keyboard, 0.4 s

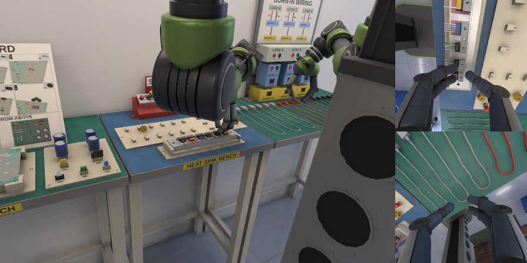R 400 280 925, 0 100 0, 100 0 -2, 24, tips 0 -21 146, 12 20 147, -12 20 147. L 99 337 753, 0 100 0, -47 0 88, 14, tips 0 16 146, 12 -15 147, -12 -15 146. Base. Camera 392, 3 43 90, 100 -7 0

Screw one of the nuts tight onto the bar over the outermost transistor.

L> r5
